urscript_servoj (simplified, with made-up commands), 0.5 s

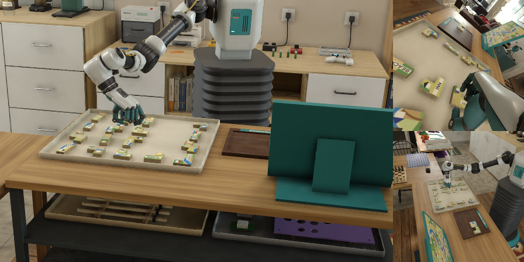R joints 46 43 59 70 -100 -77, 511 -479 54, 0 0 -100, 44 90 0, 23, tips 16 20 107, 17 73 107, 6 44 74, -10 40 66, -21 39 60. Torso joints 282. Base. Camera 2303 -531 708, -92 15 -35, 15 99 3
servoj([0.7942, 0.7464, 1.0357, 1.2231, -1.7406, -1.3382])
rq_move(193)
set_thumb([0.016, 0.020, 0.107])
set_index([0.017, 0.073, 0.107])
set_middle([0.006, 0.044, 0.074])
set_ring([-0.010, 0.040, 0.066])
set_little([-0.021, 0.039, 0.060])
set_torso([0.282])
set_base([0.000, 0.000, 0.0000])

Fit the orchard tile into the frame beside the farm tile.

servoj([0.7509, 0.7619, 1.1275, 1.2542, -1.7392, -1.2819])
set_index([0.016, 0.074, 0.107])
set_ring([-0.010, 0.041, 0.066])
set_base([-0.002, -0.103, 0.0260])
